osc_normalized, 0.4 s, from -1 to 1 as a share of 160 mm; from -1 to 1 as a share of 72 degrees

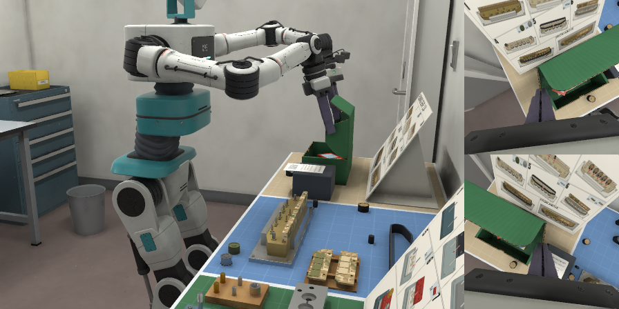R 551 -5 179, 28 9 -95, 32 -95 0, 2. L 555 229 178, 28 -10 -95, -36 -93 -1, 2. Base. Camera 676 -1444 483, -28 92 -26, 96 29 0

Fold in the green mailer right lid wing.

[-0.106, 0.108, -0.072, 0.016, -0.127, -0.246, 1.00, -0.110, -0.102, -0.072, -0.021, -0.129, 0.245, 0.99, 0.000, 0.000, 0.000]
